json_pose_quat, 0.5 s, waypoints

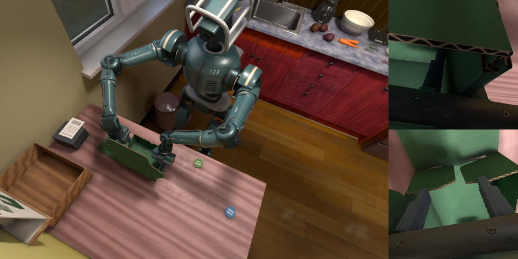R 539 -174 83, -2 12 -99, -99 -10 1, 67. L 529 40 27, 50 11 -86, -9 99 8, 23. Base. Camera 798 298 1047, -49 -20 -85, -52 85 9
{"right": {"position": [0.539, -0.174, 0.083], "rotation": [0.039, -0.741, 0.669, 0.049], "gripper": 0.067}, "left": {"position": [0.529, 0.040, 0.027], "rotation": [0.263, -0.032, 0.963, 0.049], "gripper": 0.023}, "base": [0.000, 0.000, 0.000]}

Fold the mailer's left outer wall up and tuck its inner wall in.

{"right": {"position": [0.533, -0.178, 0.064], "rotation": [0.019, -0.740, 0.670, 0.061], "gripper": 0.070}, "left": {"position": [0.532, 0.034, 0.027], "rotation": [0.270, -0.038, 0.962, 0.033]}}
